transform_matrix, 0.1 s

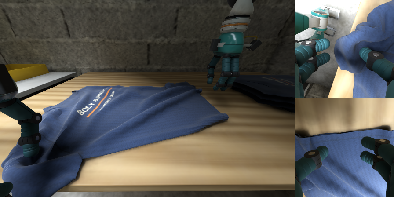R 526 -235 86, 0 0 -100, -100 6 0, 47, tips 0 -33 145, 12 32 147, -12 31 147. L 271 189 53, -14 -4 -99, 96 24 -15, 42, tips 0 30 146, 12 -29 146, -12 -29 146. Base. Head 0 28. Camera 195 0 199, 88 0 -47, 0 -100 0
right matrix: -0.058 -0.998 -0.003 0.526 -0.998 0.058 0.003 -0.235 -0.002 0.003 -1.000 0.086; gripper: 0.047; thumb: 0.000 -0.033 0.145; index: 0.012 0.032 0.147; middle: -0.012 0.031 0.147
left matrix: -0.246 0.959 -0.141 0.271 0.969 0.242 -0.039 0.189 -0.003 -0.147 -0.989 0.053; gripper: 0.042; thumb: 0.000 0.030 0.146; index: 0.012 -0.029 0.146; middle: -0.012 -0.029 0.146
base: 0.000 0.000 0.000
head: 0.002 0.489

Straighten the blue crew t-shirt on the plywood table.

right matrix: -0.058 -0.998 -0.002 0.526 -0.998 0.058 0.002 -0.235 -0.002 0.002 -1.000 0.086; thumb: 0.000 -0.033 0.146
left matrix: -0.237 0.962 -0.139 0.276 0.972 0.234 -0.039 0.193 -0.005 -0.144 -0.990 0.076; thumb: 0.000 0.030 0.145; index: 0.012 -0.029 0.147; middle: -0.012 -0.030 0.147
